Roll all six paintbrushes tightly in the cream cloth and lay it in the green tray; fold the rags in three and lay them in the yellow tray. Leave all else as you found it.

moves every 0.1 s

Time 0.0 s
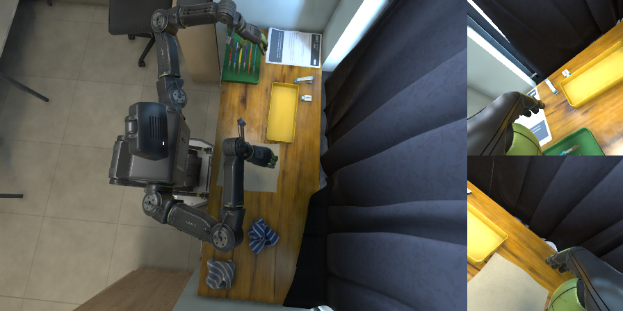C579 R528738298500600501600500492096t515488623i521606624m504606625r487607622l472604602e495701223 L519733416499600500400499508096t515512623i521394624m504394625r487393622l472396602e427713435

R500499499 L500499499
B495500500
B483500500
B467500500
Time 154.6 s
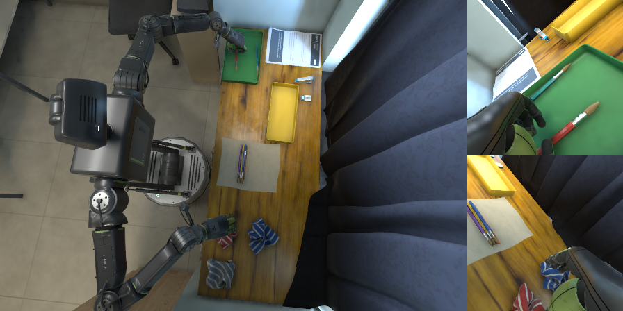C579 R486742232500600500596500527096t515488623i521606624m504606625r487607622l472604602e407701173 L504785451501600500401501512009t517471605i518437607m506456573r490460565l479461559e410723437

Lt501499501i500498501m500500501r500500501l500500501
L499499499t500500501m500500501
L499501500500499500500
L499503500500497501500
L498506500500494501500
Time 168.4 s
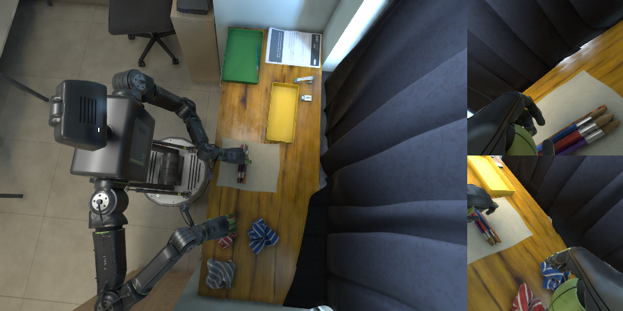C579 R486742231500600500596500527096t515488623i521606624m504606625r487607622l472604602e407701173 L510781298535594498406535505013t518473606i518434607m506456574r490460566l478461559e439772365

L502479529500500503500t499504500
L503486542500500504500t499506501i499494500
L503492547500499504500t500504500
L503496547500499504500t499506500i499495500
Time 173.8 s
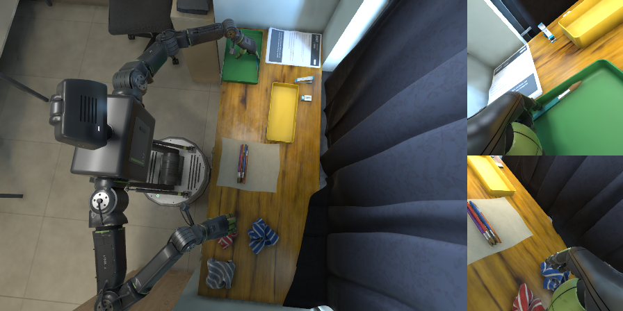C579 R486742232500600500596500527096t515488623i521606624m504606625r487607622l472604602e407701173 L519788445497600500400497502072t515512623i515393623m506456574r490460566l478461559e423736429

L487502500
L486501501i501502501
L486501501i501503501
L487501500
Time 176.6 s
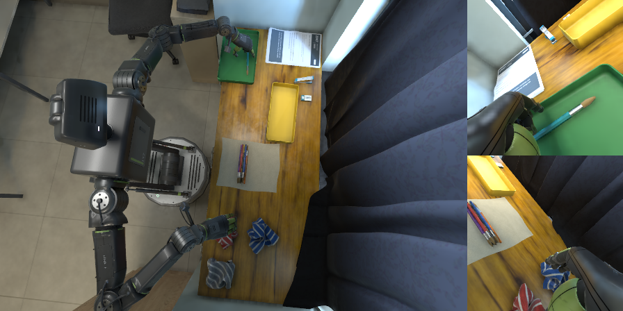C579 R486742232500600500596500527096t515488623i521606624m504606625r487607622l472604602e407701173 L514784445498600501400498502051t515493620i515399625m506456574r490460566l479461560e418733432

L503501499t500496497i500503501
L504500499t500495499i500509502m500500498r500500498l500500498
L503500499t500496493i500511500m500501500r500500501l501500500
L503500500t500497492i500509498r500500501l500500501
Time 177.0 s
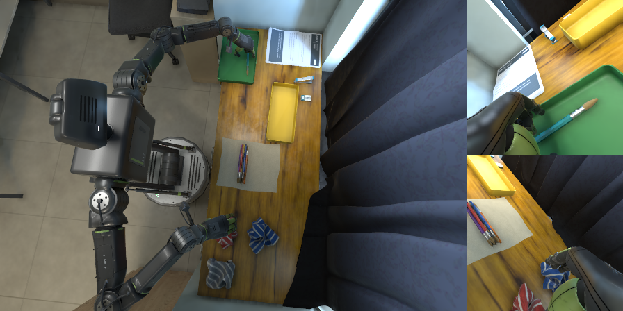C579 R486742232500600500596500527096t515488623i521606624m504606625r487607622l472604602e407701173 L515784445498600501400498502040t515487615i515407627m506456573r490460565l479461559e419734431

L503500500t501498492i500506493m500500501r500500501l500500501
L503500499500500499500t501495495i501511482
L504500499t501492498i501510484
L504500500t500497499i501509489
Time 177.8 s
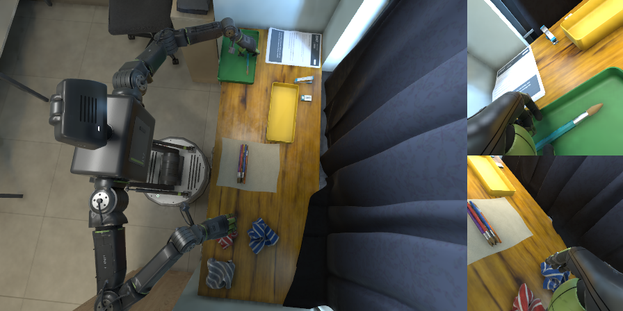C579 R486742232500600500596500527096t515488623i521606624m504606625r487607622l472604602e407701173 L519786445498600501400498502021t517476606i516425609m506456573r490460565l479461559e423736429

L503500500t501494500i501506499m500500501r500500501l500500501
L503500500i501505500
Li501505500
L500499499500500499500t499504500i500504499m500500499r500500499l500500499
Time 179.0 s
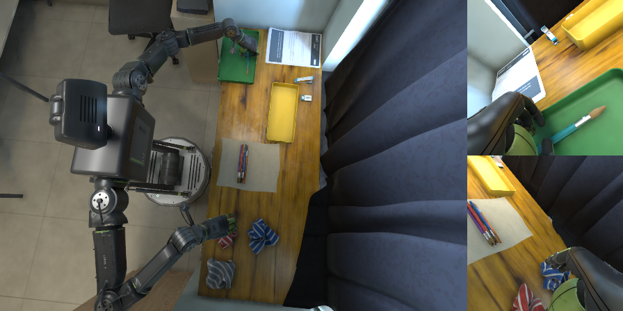C579 R486742232500600500596500527096t515488623i521606624m504606625r487607622l472604602e407701173 L520786445499600500400499502008t517470606i518437607m506457573r490460565l479461559e424736429

L496505500
L496507500
L497508499
L498507500500501499500
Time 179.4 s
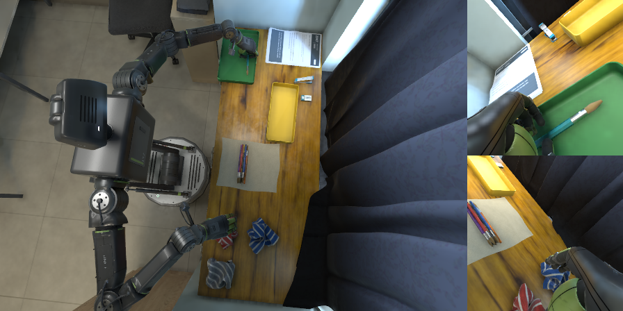C579 R486742232500600500596500527096t515488623i521606624m504606625r487607622l472604602e407701173 L519789445499600500400499502010t517471607i518435607m506456574r490460566l478461559e423737429

L497508500
L496507500
L496505499
L496502499
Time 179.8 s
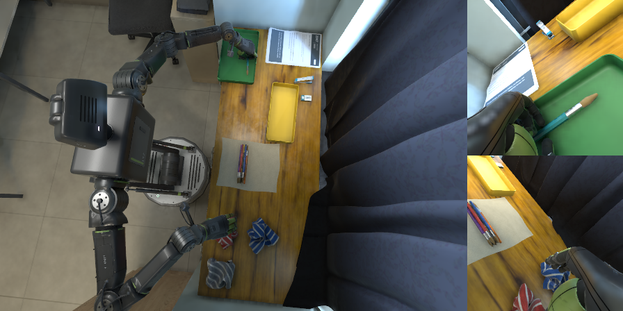C579 R486742232500600500596500527096t515488623i521606624m504606625r487607622l472604602e407701173 L518793445500600500400500503010t517471607i518435607m506456574r490460566l478461559e422738428

hold
L498498500
L499498500
hold
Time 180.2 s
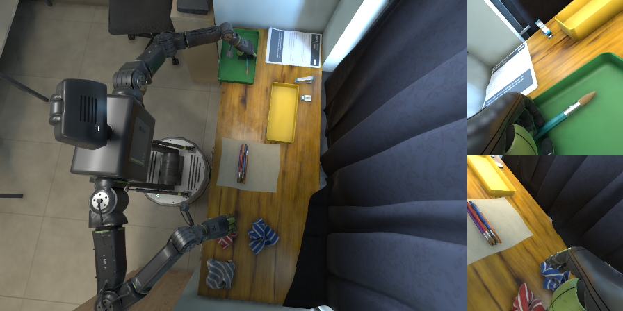C579 R486742232500600500596500527096t515488623i521606624m504606625r487607622l472604602e407701173 L517793446500600500400500503010t517471607i518435607m506456574r490460566l478461559e421738429

hold
hold
L500500499
hold
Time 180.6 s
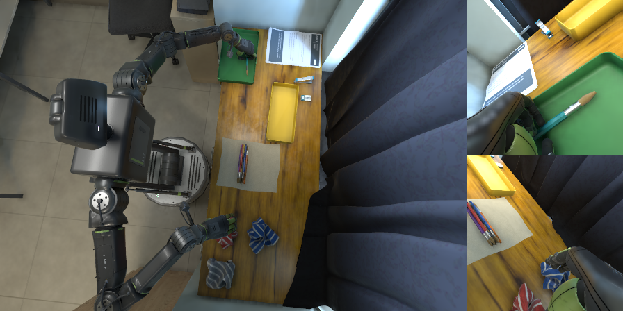C579 R486742232500600500596500527096t515488623i521606624m504606625r487607622l472604602e407701173 L517793445500600500400500503010t517471607i518435607m506456574r490460566l478461559e421739429

L499500500
L499500500
hold
hold
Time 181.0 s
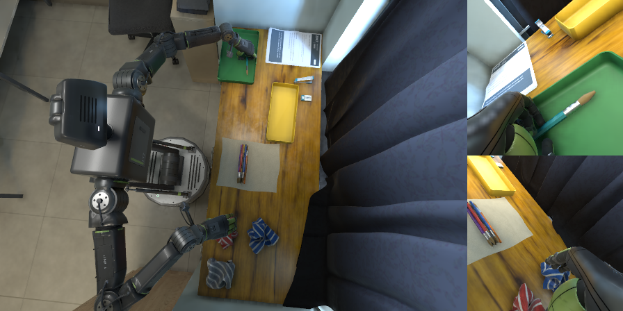C579 R486742232500600500596500527096t515488623i521606624m504606625r487607622l472604602e407701173 L517793446500600500400500503010t517471607i518435607m506456574r490460566l478461559e421739428

L500501499t500495500i500504501
hold
L499500500i500504501
Li500505500
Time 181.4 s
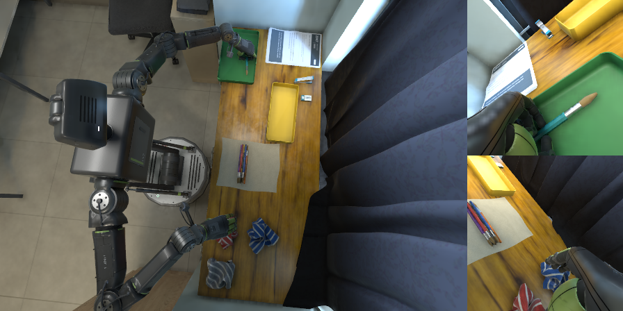C579 R486742232500600500596500527096t515488623i521606624m504606625r487607622l472604602e407701173 L517793445500600500400500503003t517466607i518439608m506456574r490460566l478461559e421739428

L499501500t500499500i501505500
Lt500503500i501505500
Lt500501499i500501499
Lt500498498i500502499m500500497r500500498l501500498
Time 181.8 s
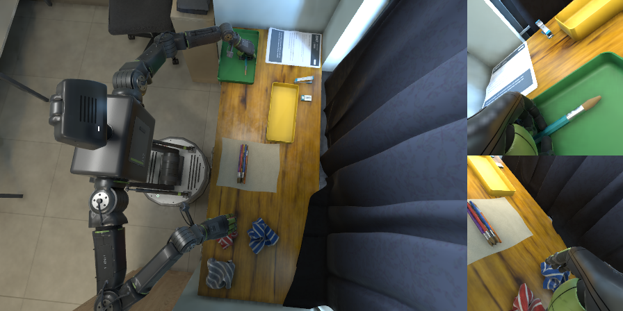C579 R486742232500600500596500527096t515488623i521606624m504606625r487607622l472604602e407701173 L517793445500600500400500503003t517468607i519443608m506456574r490460566l478461559e421739428

Lt501496498i500501499r500500497
Lt501496499i501502500m500500497l501500497
Li500503499m500500497r500500497
Lt500497499m500500497r500500497l500500498
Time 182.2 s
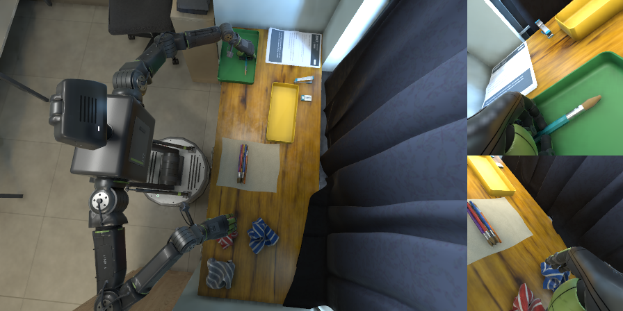C579 R486742232500600500596500527096t515488623i521606624m504606625r487607622l472604602e407701173 L517794445500600500400500503001t518466606i519443607m506456571r490460563l479461556e421739428

Li500503499m500500497r500500497l500500498
Lt500496499m500500497r500500497l500499498
Lm500500497r500499498l500499498
hold
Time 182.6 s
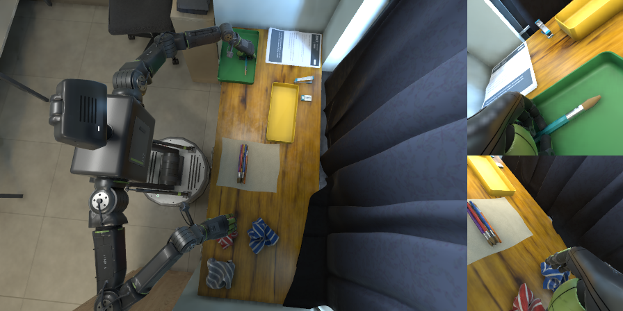C579 R486742232500600500596500527096t515488623i521606624m504606625r487607622l472604602e407701173 L517794445500600500400500503001t518465606i519443607m506456567r490460559l479460554e421739428

Lm500499498r499499499l500499499
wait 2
Lr500499499l500500499
L502500500
L504501499
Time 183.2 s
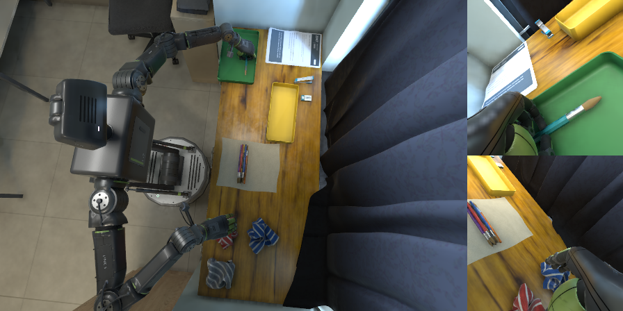C579 R486742232500600500596500527096t515488623i521606624m504606625r487607622l472604602e407701173 L518794445500600500400500503001t517465606i519443607m506455565r490458558l478459552e422739428

L505501499
L505501499
L506501499
L507501499
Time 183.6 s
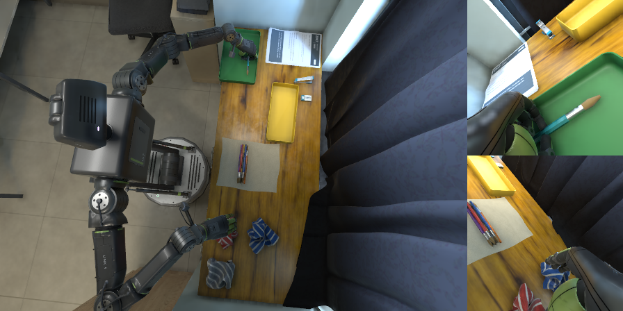C579 R486742232500600500596500527096t515488623i521606624m504606625r487607622l472604602e407701173 L520794445500600500400500503001t517465606i519443607m506455565r490458557l478459552e424740427

L507501499
L505501499
L504501499
L503501499
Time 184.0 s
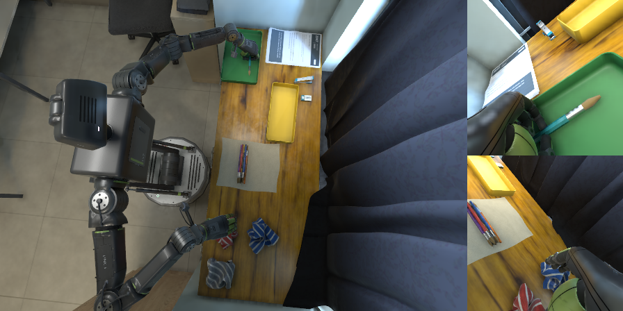C579 R486742232500600500596500527096t515488623i521606624m504606625r487607622l472604602e407701173 L522794445500600500400500503001t517465606i519443607m506455565r490458557l478459552e427740426

L502501499
hold
hold
hold
L499499499
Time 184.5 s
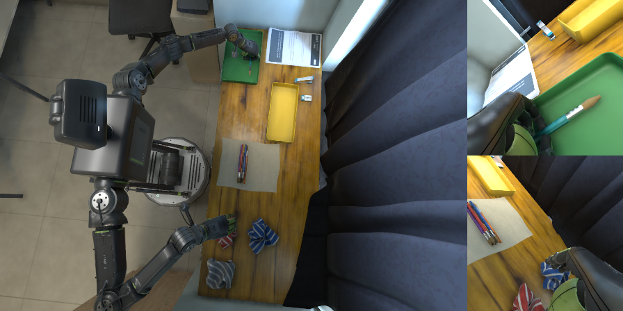C579 R486742232500600500596500527096t515488623i521606624m504606625r487607622l472604602e407701173 L523794445500600500400500503001t517465606i519443607m506455565r490458557l478459552e428740425

L499497499
L499493500
L499490500
L499488500
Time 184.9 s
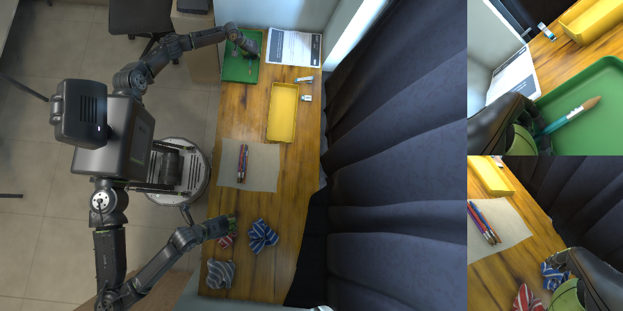C579 R486742232500600500596500527096t515488623i521606624m504606625r487607622l472604602e407701173 L523791445500600500400500503001t517465606i518443607m506455565r490458557l478459552e427739426

L498488499
L499488500
L499489500
L499489499
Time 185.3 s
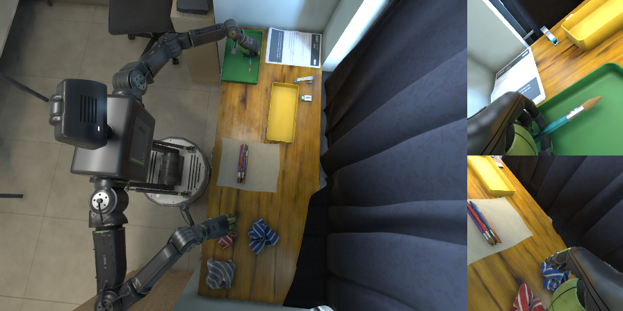C579 R486742232500600500596500527096t515488623i521606624m504606625r487607622l472604602e407701173 L523787445500600500400500503001t517465606i518443607m506455565r490458557l478459552e427737427

L498489499
L498489500
L499489500
L499491499
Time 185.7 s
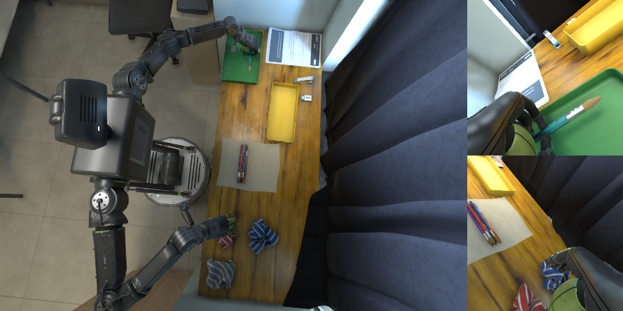C579 R486742232500600500596500527096t515488623i521606624m504606625r487607622l472604602e407701173 L522783445500600500400500503001t517465606i518443607m506455565r490458557l478459552e426736428

L499493499
L499496500
hold
hold
hold
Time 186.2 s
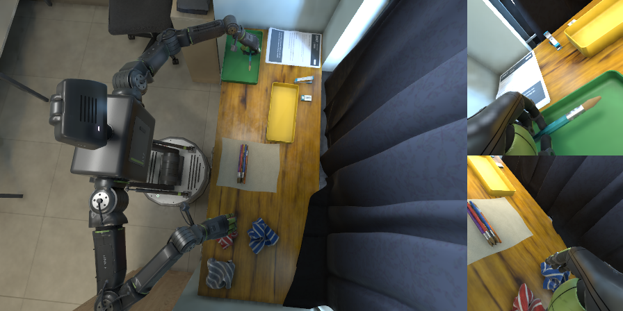C579 R486742232500600500596500527096t515488623i521606624m504606625r487607622l472604602e407701173 L522782445500600500400500503001t517465606i518443607m506455565r490458557l478459552e426735429

L499497494
L498496487
L498494479
L498492473
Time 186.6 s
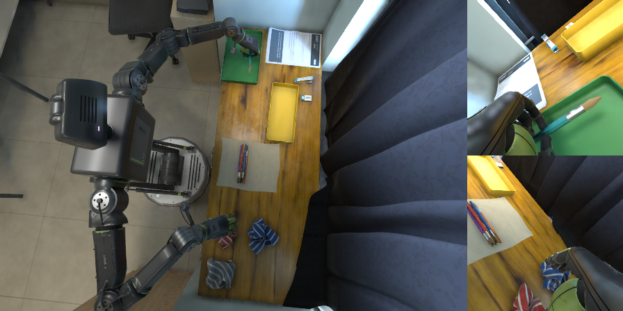C579 R486742232500600500596500527096t515488623i521606624m504606625r487607622l472604602e407701173 L522781440500600500400500503001t517465606i518443607m506455565r490458557l478459552e424735429

L497492465
L496492460
L496494457
L496496456499500501500
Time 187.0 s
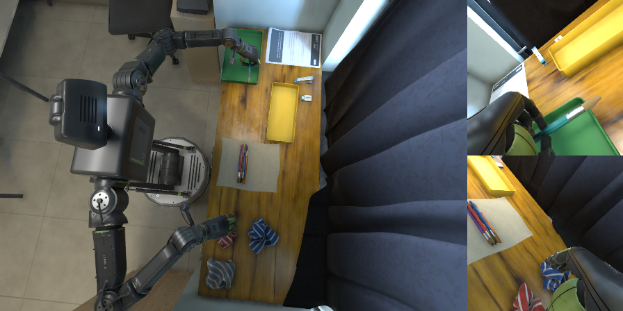C579 R486742232500600500596500527096t515488623i521606624m504606625r487607622l472604602e407701173 L521778424500600501400500503001t517465606i518443607m506455565r490458557l478459552e422736430

L496499456499500502500
L497499456
L497499456500501501500
L496500456500501502500
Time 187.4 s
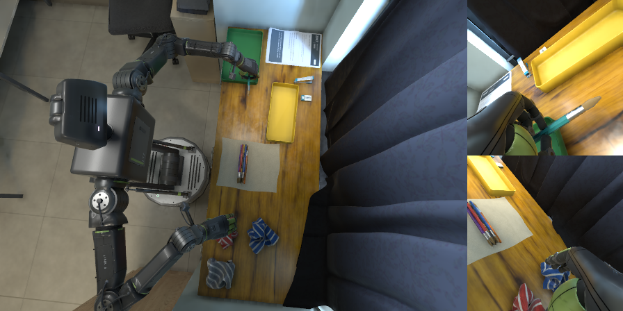C579 R486742232500600500596500527096t515488623i521606624m504606625r487607622l472604602e407701173 L519778405498600500400498503001t517465606i518443607m506455565r490458557l478459552e424740427

L496500457
L496500457500501501500
L496499457500501501500
L496499456
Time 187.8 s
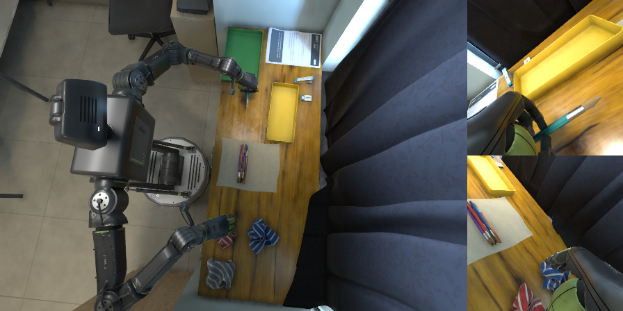C579 R486742232500600500596500527096t515488623i521606624m504606625r487607622l472604602e407701173 L518778386496600500400496504001t517465606i518443607m506455565r490458557l478459552e429745421

L497499456500501501500
L496500457500501502500
L496500457
L496500457500500501500
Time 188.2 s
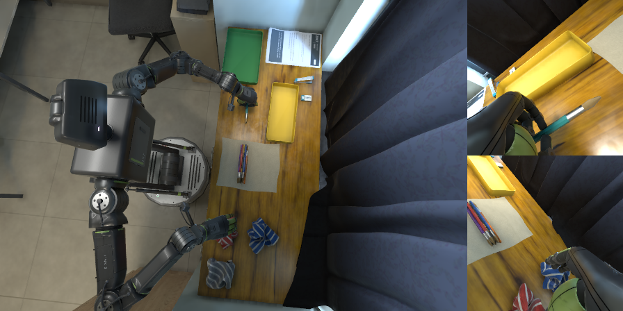C579 R486742232500600500596500527096t515488623i521606624m504606625r487607622l472604602e407701173 L516778368494600500400494505001t517465606i518443607m506455565r490458557l478459552e437751413

L496499457500501501500
L496499457500501501500
L496499457499500502500
L496500457
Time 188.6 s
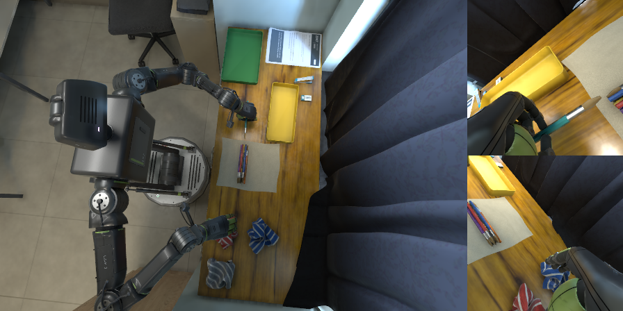C579 R486742231500600500596500527096t515488623i521606624m504606625r487607622l472604602e407701173 L515778349492600500400492506001t517465606i518443607m506455565r490458557l478459552e445756401

L496500458500501501500
L496500458
L496499458500501501500
L496499457
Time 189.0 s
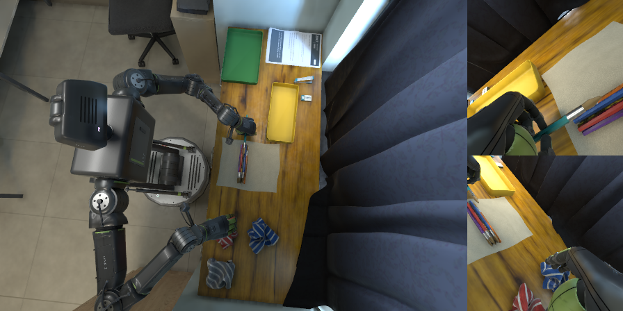C579 R486742231500600500596500527096t515488623i521606624m504606625r487607622l472604602e407701173 L514779330490600501401490507001t517465606i518443607m506455565r490458557l478459552e451758388

L496500457500500501500
L496501458500500501500
L495503458500501501500e511498468
L496506460e512494474
